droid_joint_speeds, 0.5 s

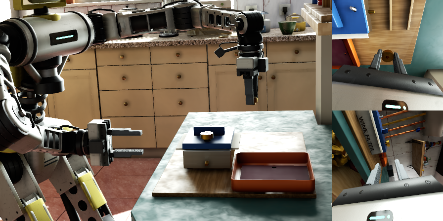R joints 57 39 -125 127 -57 -91 20, 373 -78 84, 95 30 0, 0 1 100, 40. L joints 96 30 -100 63 -82 86 36, 570 214 143, 0 0 -100, -6 100 0, 31. Torso joints 388. Base. Camera 1087 -1208 469, -47 85 -22, 88 47 -6

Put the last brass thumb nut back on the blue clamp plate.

[0.00, 0.00, 0.00, 0.00, 0.00, 0.00, 0.00, 0.64, 0.09, -0.03, -0.03, 0.45, 0.04, -0.04, 2.23, 0.81, 0.000, 0.000, 0.000, 0.000]
